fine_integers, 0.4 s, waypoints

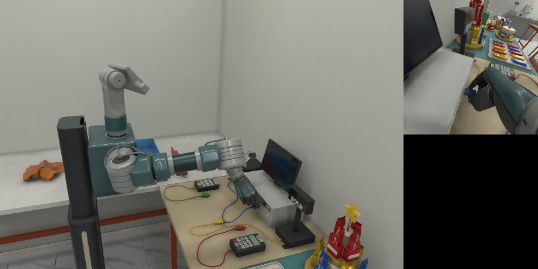R 594 -83 60, 41 -3 -91, -4 -100 2, 0, tips 7 40 121, 15 65 126, 7 45 63, -10 43 56, -22 42 51. Base. Camera 14 -1052 825, 30 88 -38, 95 -31 2
59353,-8279,5980,30448,-553,6611,19,711,3964,12108,1486,6490,12584,657,4477,6315,-1010,4281,5626,-2219,4206,5110,0,0,0

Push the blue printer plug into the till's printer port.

60152,-7740,5890,30518,-396,6771,0,1973,6908,10618,2342,2409,10470,649,4477,6348,-1018,4294,5601,-2166,4186,5176,-12,-2,1
